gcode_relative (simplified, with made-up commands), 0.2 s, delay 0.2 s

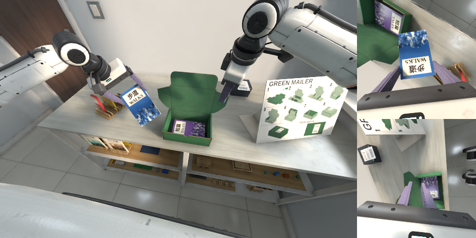R 547 -88 1025, 28 1 -96, -91 32 -26, 30. L 535 301 979, 47 -14 -87, -52 76 -40, 109. Base. Head 11 49. Camera 147 15 1315, 64 13 -75, 19 -98 0

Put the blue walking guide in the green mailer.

T2 G91 G1 X-5.3 Y-34.4 Z-5.9 A-5.6 B8.4 C7.5 S99.3
